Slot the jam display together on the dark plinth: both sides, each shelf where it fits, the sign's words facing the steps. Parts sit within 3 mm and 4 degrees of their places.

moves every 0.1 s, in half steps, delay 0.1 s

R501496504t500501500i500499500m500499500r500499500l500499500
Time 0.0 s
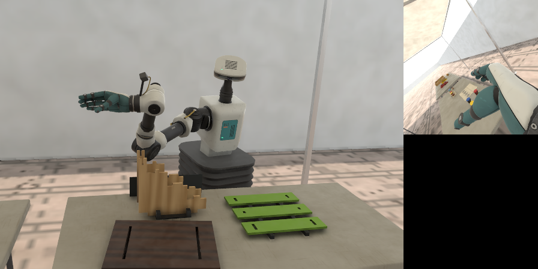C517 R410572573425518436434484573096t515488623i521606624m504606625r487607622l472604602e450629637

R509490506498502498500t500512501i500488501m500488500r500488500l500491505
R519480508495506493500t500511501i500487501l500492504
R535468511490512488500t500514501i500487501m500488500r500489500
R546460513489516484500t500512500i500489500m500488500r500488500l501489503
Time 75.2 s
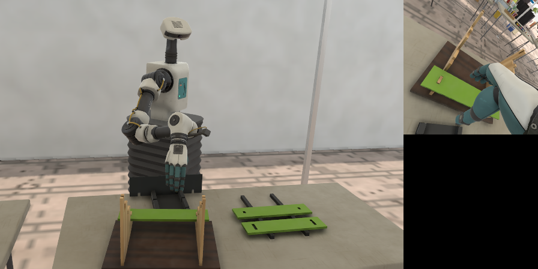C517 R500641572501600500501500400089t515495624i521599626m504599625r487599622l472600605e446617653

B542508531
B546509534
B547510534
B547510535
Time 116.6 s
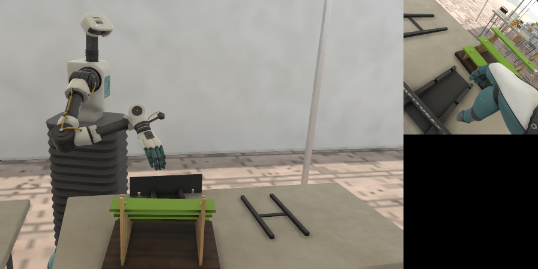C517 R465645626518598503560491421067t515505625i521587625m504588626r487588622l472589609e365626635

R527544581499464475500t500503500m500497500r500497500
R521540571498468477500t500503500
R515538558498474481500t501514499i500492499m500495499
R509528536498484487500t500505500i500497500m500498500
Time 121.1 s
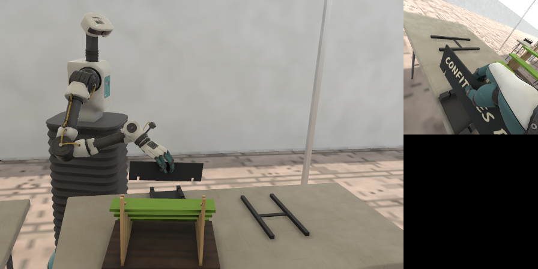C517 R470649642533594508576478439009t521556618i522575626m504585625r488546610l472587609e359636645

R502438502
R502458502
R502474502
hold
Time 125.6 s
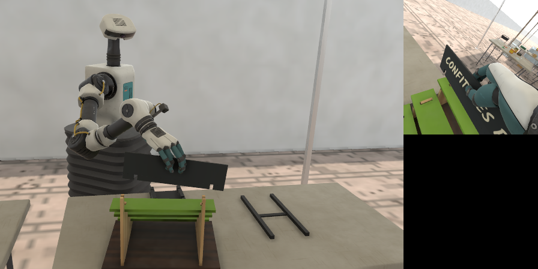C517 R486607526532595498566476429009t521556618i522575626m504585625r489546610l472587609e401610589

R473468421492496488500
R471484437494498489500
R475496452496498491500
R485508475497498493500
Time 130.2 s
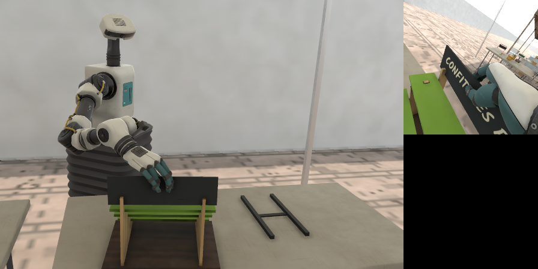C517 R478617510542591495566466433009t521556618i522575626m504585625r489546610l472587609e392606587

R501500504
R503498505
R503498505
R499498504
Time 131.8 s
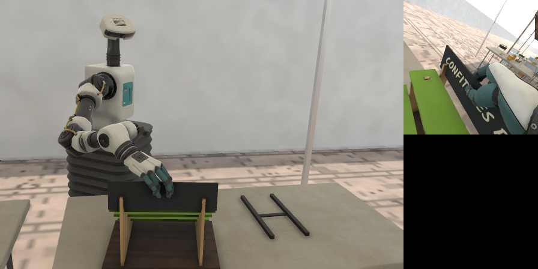C517 R479621510542591494566466433009t521556618i522575626m504585625r489546610l472587609e392608588

hold
hold
Rt493490503i500516500m500511500r498515508l502500500
Rt491474506i500519500r499514507
R499500504t492464508i499519499r500515508
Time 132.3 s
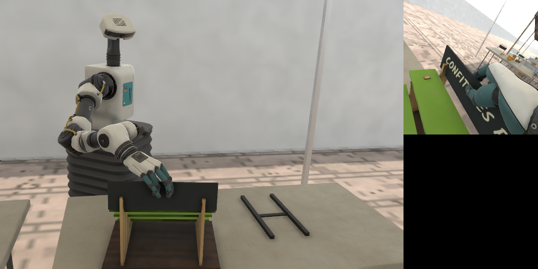C517 R478621510541591495566466433016t520555618i522581626m504590626r488551613l472588609e392608588

Rt497461506i500517497r500517506l500501500
Rt500462500i500507499r500517505
Rt501475498i500501500r500518504
Rt501488498i499496501r500518502l500501500
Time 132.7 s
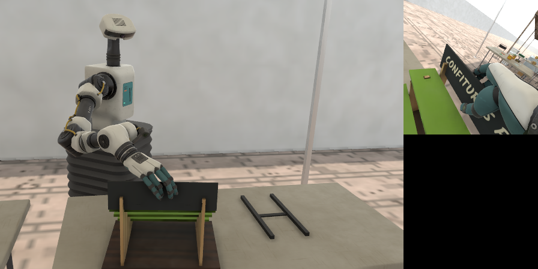C517 R478622510541591495566466433076t514507625i522600624m504595625r488573622l473588609e392608588

Rt501498500i499496501r500517500l500501500
Rr500515499l500502500
Rt500501500l500502499
Rt500501500r500505499
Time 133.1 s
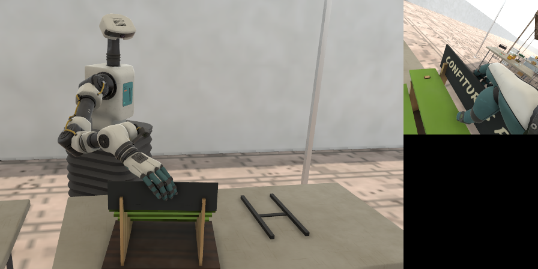C517 R478622510541591495566466433079t515501625i521596626m504595625r488595622l473591609e392608588

hold
hold
R499490504
R499480504
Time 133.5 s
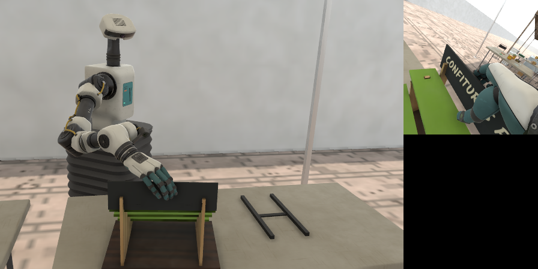C517 R479621510541591495566466433079t515502624i521596626m504595625r488597621l473588609e392608588

R499462504
R499446506
R502432513
R504424521
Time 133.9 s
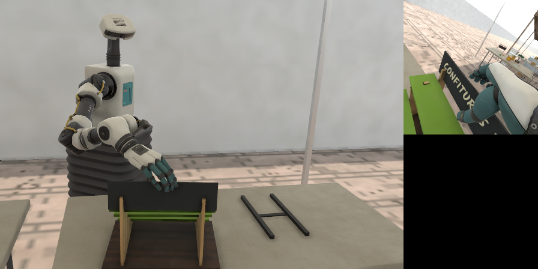C517 R479610511541591495566466433079t515502624i521596626m504595625r488597621l473588609e393605587

R508412534
R512406543
R515406550
R517410550
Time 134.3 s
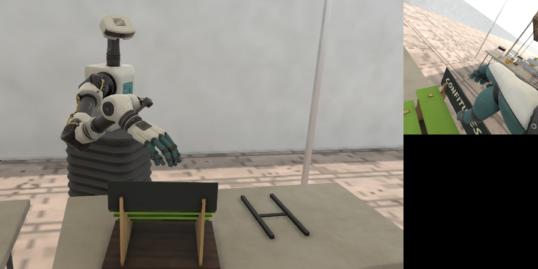C517 R481594518541591494566466433079t515502624i521596626m504596625r488597621l473588609e397602586

R515418546
R514430542
R508450530
R503470517
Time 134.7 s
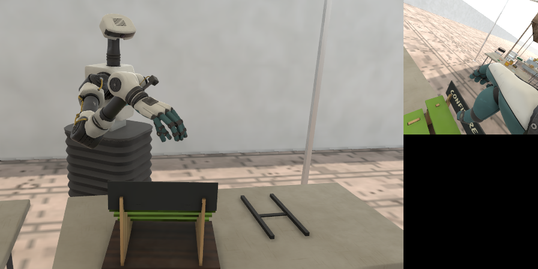C517 R484581526541591494566466433079t515502624i521596626m504596625r488597621l473588609e405600586

R500484508
hold
hold
hold
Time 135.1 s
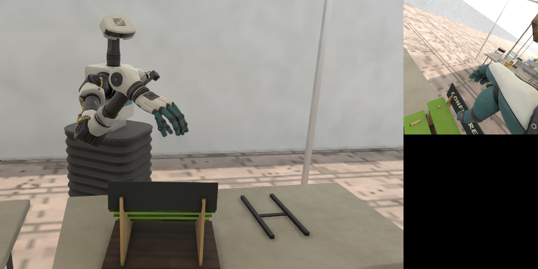C517 R484579526541591495566466433079t515502624i521596626m504596625r488597621l473588609e406599586

hold
hold
hold
hold
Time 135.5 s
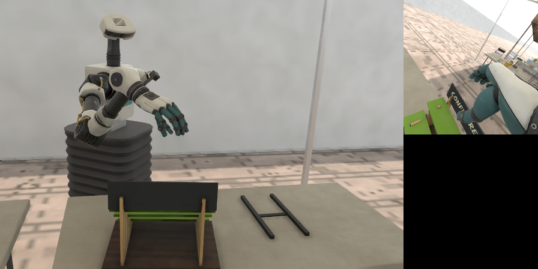C517 R484579527541591495566466433079t515502624i521596626m504596625r488597621l473588609e406599586

hold
hold
hold
hold
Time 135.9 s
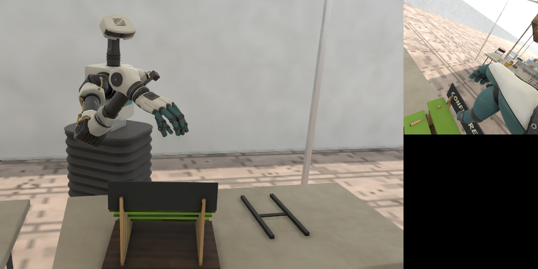C517 R484579527541591495566466433079t515502624i521596626m504596625r488597621l473588609e406599586

done
